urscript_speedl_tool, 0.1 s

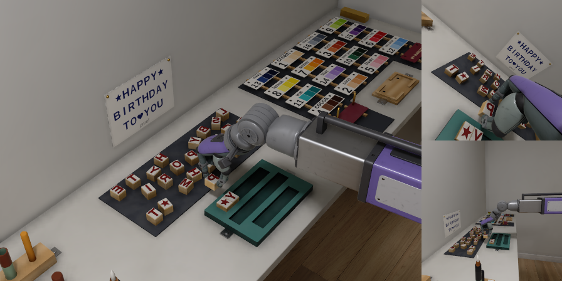R -12 872 922, -1 100 0, -75 0 66, 8, tips 15 26 122, 16 66 123, 7 31 72, -8 28 66, -16 30 57. Base. Camera 1743, -1 64 77, 100 2 0

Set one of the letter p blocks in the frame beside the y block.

speedl(in_tool([-0.097, -0.106, 0.023, 0.00, 0.00, 0.00]), a=5)
rq_move(255)
set_thumb([0.000, 0.000, 0.000])
set_index([0.000, 0.000, 0.000])
set_middle([0.000, 0.000, 0.000])
set_ring([0.001, -0.002, -0.020])
set_little([-0.004, 0.010, -0.003])
set_base([0.000, 0.000, 0.00])
